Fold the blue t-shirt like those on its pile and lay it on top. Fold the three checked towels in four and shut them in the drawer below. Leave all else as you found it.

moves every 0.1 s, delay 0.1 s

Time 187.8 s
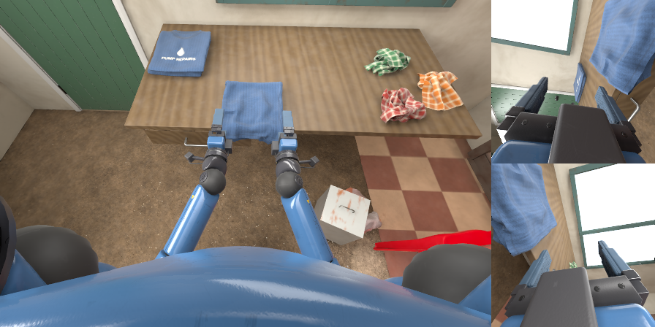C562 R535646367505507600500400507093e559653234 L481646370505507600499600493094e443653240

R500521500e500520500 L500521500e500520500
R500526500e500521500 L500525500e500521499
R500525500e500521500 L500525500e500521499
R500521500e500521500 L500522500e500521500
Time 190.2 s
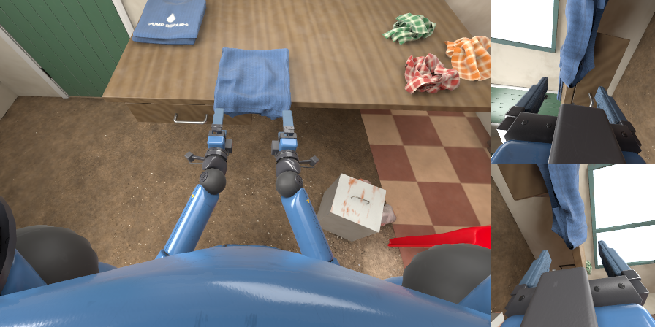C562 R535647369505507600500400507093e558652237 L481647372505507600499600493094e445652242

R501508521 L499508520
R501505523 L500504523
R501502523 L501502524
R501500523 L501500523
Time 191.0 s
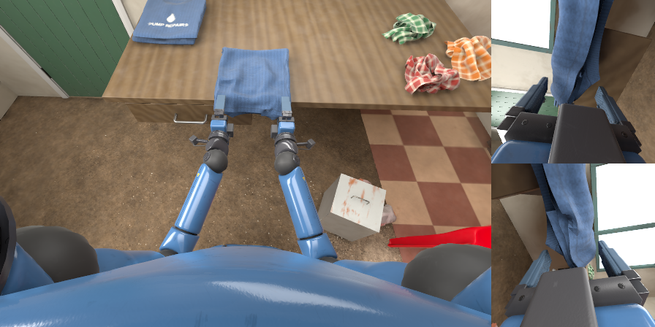C562 R536649387505507600500400507093e553652252 L482649390505507600499600493094e451652257

R500500502
L500500500
hold
hold
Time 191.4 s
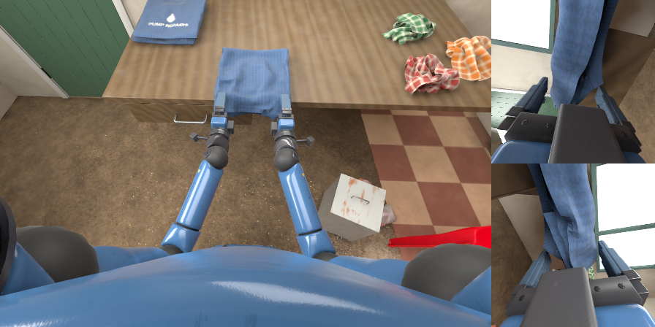C562 R536649389505507600500400507093e553652253 L482649391505507600499600493094e451652258

hold
R500497500500500500490 L500498499500499500490
R500495500500500500480 L500496499500499500479
R500495499 L500495500
R500495499500500500469 L500495500500500500469
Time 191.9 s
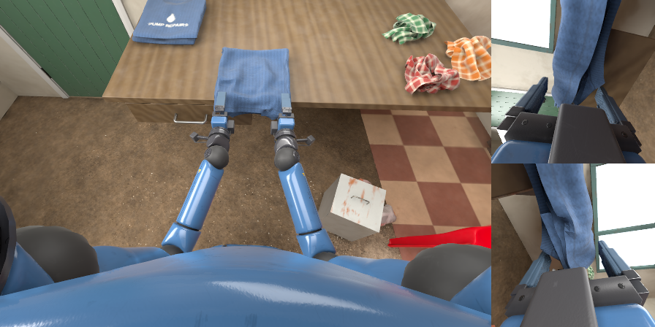C562 R536648389505507600500400507093e553652253 L482648391504507600499600493090e451652258

R500495500 L500495500
R500495500500500500470 L500495499500500499476
R500496499 L500495499
R500496499500500500490 L500496499500500500490
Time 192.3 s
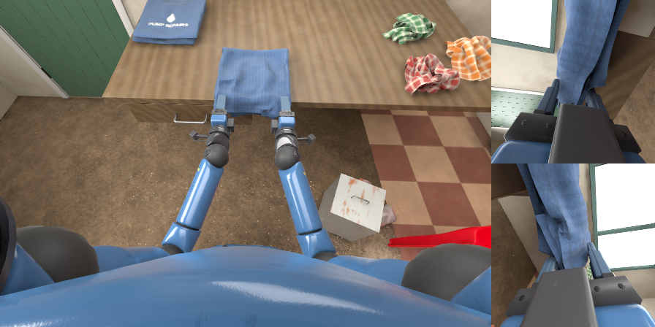C562 R536646388505507600500400507052e553652253 L482646391504507600500600493052e451652258

R500496500500500500490 L500496500500500500490
R500496500500500500490 L500496500500500500490
R500496500500500500490 L500496500500500500490
R500496499500500500490 L500496499500500500490
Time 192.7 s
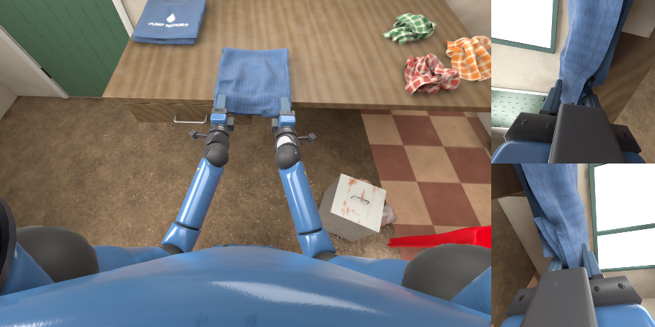C562 R536644388505507600500400507033e553652253 L482644391504507600500600493041e451652258

R500496499500500500490 L500496499
R500497499500500500490 L500497500500500500490
R500497500500500500490 L500498500500500500490
R500498500500500500493 L500498500500500500490
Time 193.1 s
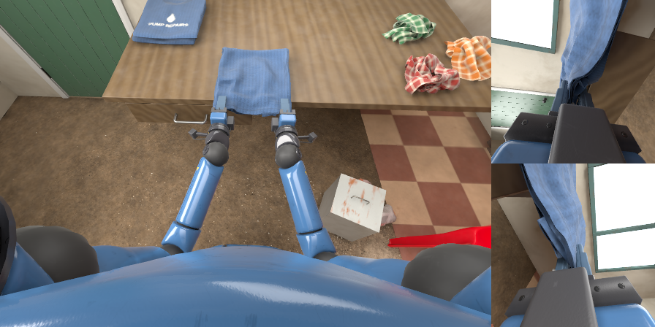C562 R536643388505508600500400508014e553652254 L482643391504507600500600493022e451652259

R500498500501500500493 L500498500500500500490
R500499500501500500495 L500499500500500500490
R500500500500500500495
R500500500500500500495
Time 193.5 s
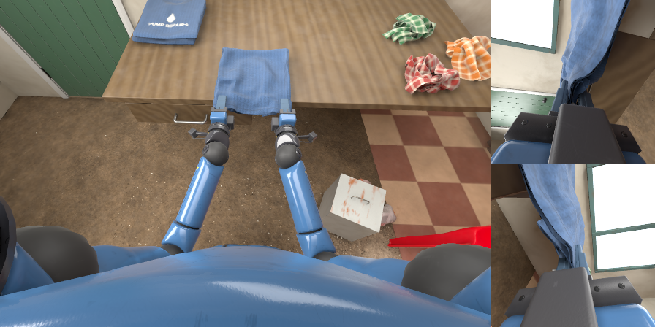C562 R536642388505507600500400507010e553652254 L482642391504507600500600493013e452652259

L500499500500500500494
L500499499500500500494
L500500499500500500494
L500500500500500500495
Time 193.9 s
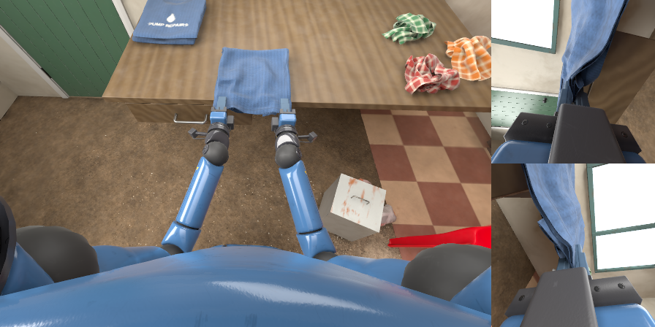C562 R536642388505507600500400507010e553652254 L482642391504507600500600493010e451652259

L500500500500500500495
L499500500500500500495
hold
hold
hold
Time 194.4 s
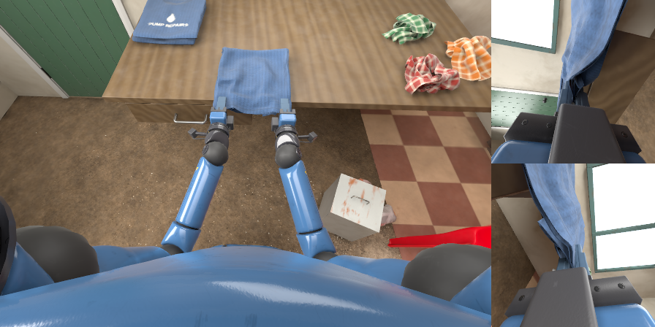C562 R536642388505507600500400507010e553652254 L482642391504507600500600493010e451652259

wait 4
R500498499 L500498500
R500494499e500495500 L500495500e500495500
R500490500e500490500 L500490500e500490500
R500486500e500486500 L500486500e500486500
R500483500e500483500 L500483499e500483500
